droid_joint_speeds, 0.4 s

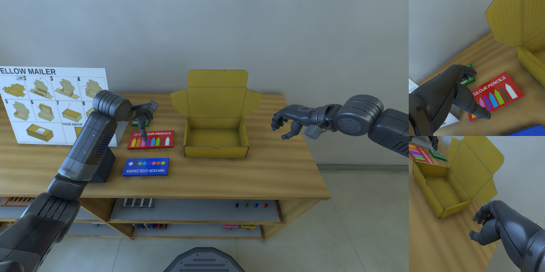R joints 74 72 -79 115 68 -42 20, 485 -258 138, 15 9 -98, 86 49 17, 26, tips 15 26 124, 21 67 125, 4 68 126, -12 68 121, -28 70 109. L joints 39 27 -23 97 26 -85 29, 565 224 77, 0 -7 -100, -100 -5 0, 96, tips 15 12 123, 21 -106 124, 4 -107 125, -13 -107 122, -28 -101 104. Torso joints 303. Base. Head 0 47. Camera 88 -1 571, 66 0 -75, 0 -100 0

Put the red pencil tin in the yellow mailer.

[0.00, 0.00, 0.00, 0.00, 0.00, 0.00, 0.00, 0.73, 0.000, 0.000, 0.000, 0.000, 0.000, 0.000, 0.000, 0.000, 0.000, 0.000, 0.000, 0.000, 0.000, 0.000, 0.000, -0.08, 0.00, -0.01, -0.01, -0.03, 0.08, 0.01, 0.00, 0.000, 0.000, 0.000, 0.000, 0.000, 0.000, 0.000, 0.000, 0.000, 0.000, 0.000, 0.000, 0.000, 0.000, 0.000, 0.000, 0.000, 0.000, 0.000, 0.00, 0.00]
